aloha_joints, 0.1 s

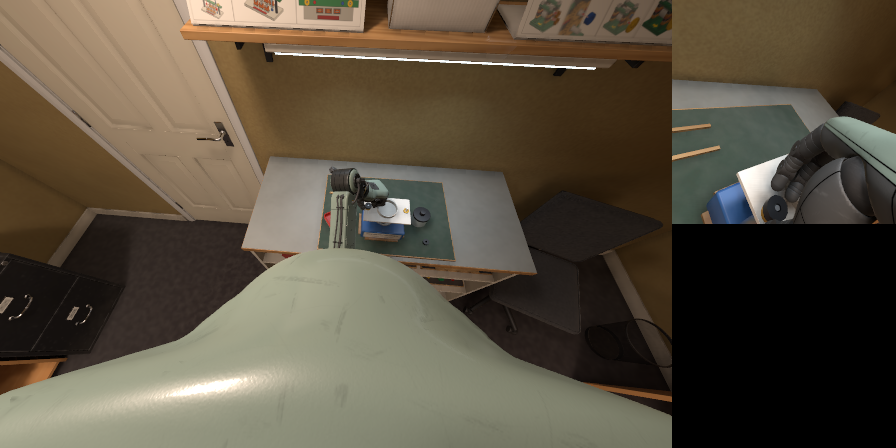R joints 1 10 110 -31 -97 48, 583 -105 183, 0 0 -100, 50 -86 0, 30, tips 19 32 149, 31 81 150, 9 80 150, -13 48 79. Torso joints 833. Camera 95 2 915, 47 2 -88, 4 -100 0
[0.020, 0.179, 1.917, -0.547, -1.698, 0.843, 0.26, 0.019, 0.032, 0.149, 0.031, 0.081, 0.150, 0.009, 0.080, 0.150, -0.013, 0.048, 0.079, 0.833]

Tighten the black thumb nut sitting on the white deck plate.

[0.040, 0.198, 1.975, -0.533, -1.743, 0.768, 0.27, 0.019, 0.032, 0.149, 0.031, 0.081, 0.150, 0.008, 0.081, 0.150, -0.013, 0.048, 0.080, 0.833]
